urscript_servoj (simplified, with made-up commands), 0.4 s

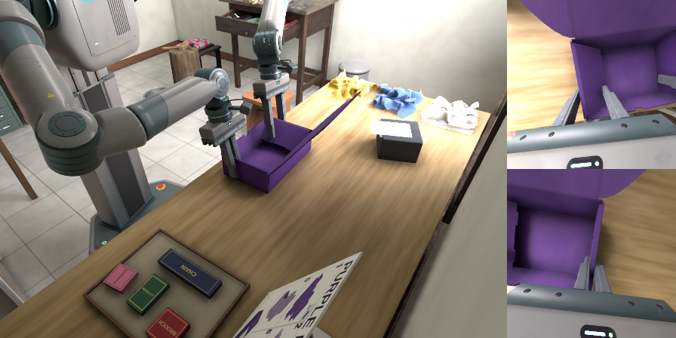R joints 66 30 -84 109 -124 91 -92, 582 -111 29, 21 -4 -98, -18 -98 1, 9. L joints 88 31 -109 104 74 -59 67, 620 99 52, 18 -15 -97, -20 -97 12, 54. Torso joints 731. Base. Camera 952 -718 617, -35 69 -63, 90 43 -4
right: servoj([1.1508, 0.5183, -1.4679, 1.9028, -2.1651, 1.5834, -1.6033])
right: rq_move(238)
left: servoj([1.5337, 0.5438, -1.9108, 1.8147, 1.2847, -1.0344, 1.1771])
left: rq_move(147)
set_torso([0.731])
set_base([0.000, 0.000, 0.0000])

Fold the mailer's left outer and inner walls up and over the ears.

right: servoj([1.1507, 0.5177, -1.4658, 1.9010, -2.1627, 1.5826, -1.6025])
right: rq_move(255)
left: servoj([1.5255, 0.4944, -1.9559, 1.7928, 1.2150, -1.1084, 1.2441])
left: rq_move(192)
set_base([0.000, 0.000, -0.0004])
